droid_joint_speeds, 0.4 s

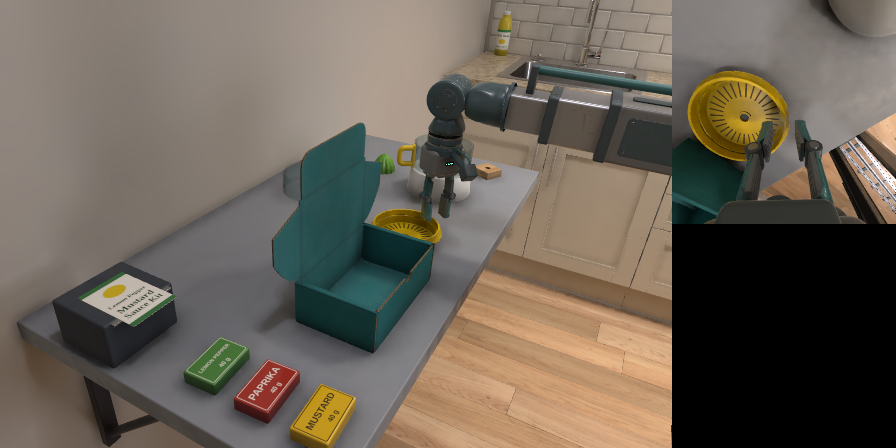R joints -4 92 67 43 0 -92 43, 618 40 934, 0 0 -100, -63 -78 0, 28. Torso joints 650. Base. Camera 333 935 1408, 43 -76 -49, -86 -51 2

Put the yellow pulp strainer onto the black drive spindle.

[0.00, -0.04, 0.000, 0.000, 0.00, 0.04, 0.00, 0.71, 0.000, 0.000, 0.000, 0.000]
